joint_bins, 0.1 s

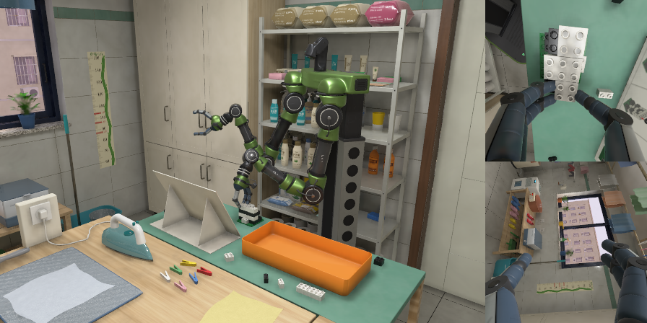R joints 14 17 139 0 -106 0, 608 -355 405, 97 -25 0, 0 0 100, 106, tips 0 -63 146, 12 61 147, -12 61 147. L joints -24 2 122 -32 -101 -133, 458 109 85, -3 -3 -100, 81 58 -4, 25, tips 0 20 144, 12 -22 146, -12 -21 146. Torso joints 562. Base. Camera 889 1830 840, -23 -93 -29, -97 25 0

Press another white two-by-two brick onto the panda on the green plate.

128 128 128 128 128 128 215 128 128 128 128 128 128 128 128 128 128 128 128 128 128 128 51 128 136 130 128 121 130 128 121 130 128 128 128 128
